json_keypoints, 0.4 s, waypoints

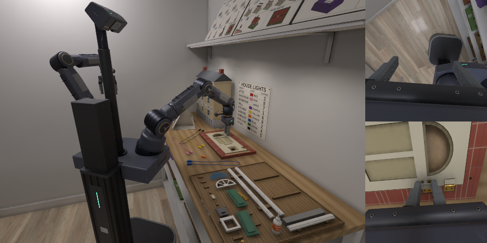R 557 -498 923, 0 -1 -100, 82 57 0, 21. L 322 310 1230, 0 0 -100, 0 -100 0, 110. Base. Camera -807 -672 1471, 89 34 -32, 34 -94 -3
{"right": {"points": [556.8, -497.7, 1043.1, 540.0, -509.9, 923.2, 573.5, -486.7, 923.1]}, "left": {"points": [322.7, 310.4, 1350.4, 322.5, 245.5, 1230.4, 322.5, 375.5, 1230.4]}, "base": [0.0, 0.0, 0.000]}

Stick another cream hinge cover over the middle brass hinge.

{"right": {"points": [556.4, -496.9, 1040.6, 548.2, -503.2, 920.7, 564.7, -491.9, 920.6]}, "left": {"points": [322.9, 310.6, 1350.3, 322.6, 245.7, 1230.2, 322.6, 375.7, 1230.3]}, "base": [-0.1, 0.0, 0.000]}
